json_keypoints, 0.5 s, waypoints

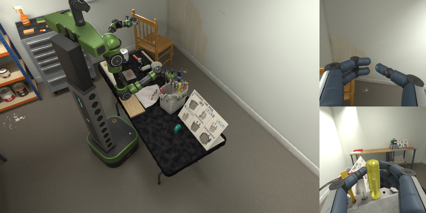R 423 -558 353, -33 -94 -1, -94 33 0, 24, tips 0 -20 145, 12 21 146, -12 21 146. L 845 327 427, 97 -23 3, -23 -97 -2, 9, tips 0 14 129, 12 -12 130, -12 -13 131. Base. Camera -612 -1259 1565, 48 42 -77, 66 -75 -1
{"right": {"points": [462.8, -445.3, 354.4, 443.4, -565.7, 353.2, 401.9, -551.0, 353.4], "thumb": [0.0, -20.4, 144.7], "index": [11.5, 20.8, 146.0], "middle": [-11.5, 20.6, 145.9]}, "left": {"points": [727.7, 353.7, 422.8, 841.2, 312.4, 426.7, 847.8, 340.7, 427.2], "thumb": [0.0, 13.7, 129.3], "index": [11.5, -12.5, 130.5], "middle": [-11.5, -12.5, 130.9]}, "base": [0.0, 0.0, 0.000]}

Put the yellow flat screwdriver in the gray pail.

{"right": {"points": [462.6, -445.0, 354.9, 446.9, -566.7, 353.7, 397.9, -549.3, 353.9], "thumb": [0.0, -24.0, 145.3], "index": [11.5, 25.0, 146.3], "middle": [-11.5, 24.7, 146.2]}, "left": {"points": [727.8, 353.7, 422.8, 841.3, 312.4, 426.7, 847.8, 340.5, 427.1], "thumb": [0.0, 14.1, 129.2], "index": [11.5, -12.6, 130.4], "middle": [-11.5, -12.3, 130.9]}, "base": [0.1, 0.1, 0.000]}
